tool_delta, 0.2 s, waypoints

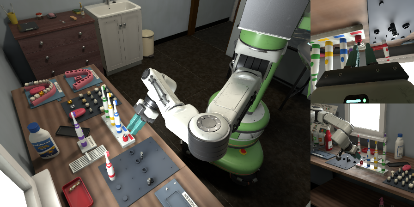R -89 633 518, -58 71 -40, 56 0 -83, 21. Camera 711, 1 68 73, 100 -1 0

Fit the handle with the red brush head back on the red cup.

R483530521505500504516
